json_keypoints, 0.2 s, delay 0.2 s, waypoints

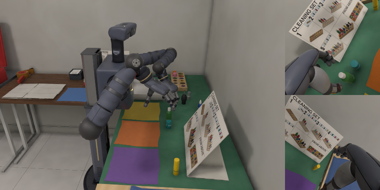R 299 -419 356, 0 0 -100, 100 0 0, 96, tips 15 -12 123, 21 106 124, 4 106 125, -13 107 122, -28 104 102. L 361 -9 159, 0 0 -100, -82 57 0, 56, tips 15 -11 125, 24 -82 126, 7 -82 126, -10 -40 66, -21 -39 60. Base. Camera 299 -1293 842, -7 89 -45, 100 8 -1
{"right": {"points": [299.5, -419.4, 476.0, 241.4, -419.4, 356.0, 357.4, -419.3, 356.0], "thumb": [14.9, -12.0, 123.1], "index": [21.1, 105.7, 124.2], "middle": [3.9, 106.3, 125.3], "ring": [-12.6, 106.7, 121.6], "little": [-28.2, 104.4, 102.2]}, "left": {"points": [361.3, -8.9, 278.6, 329.9, 13.2, 158.7, 392.2, -30.5, 158.5], "thumb": [15.5, -11.2, 124.7], "index": [24.0, -82.2, 125.6], "middle": [6.7, -82.5, 125.6], "ring": [-9.8, -39.9, 66.1], "little": [-21.1, -38.6, 59.7]}, "base": [0.0, 0.0, 0.000]}

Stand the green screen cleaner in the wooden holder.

{"right": {"points": [299.3, -419.0, 476.1, 241.2, -419.0, 356.1, 357.2, -418.9, 356.0]}, "left": {"points": [361.1, -9.5, 269.5, 329.3, 12.3, 149.6, 391.9, -31.8, 149.4], "thumb": [15.6, -11.8, 124.7], "index": [24.0, -82.4, 125.6], "middle": [6.6, -82.8, 125.6], "ring": [-9.8, -39.9, 66.2], "little": [-20.8, -38.7, 59.7]}}
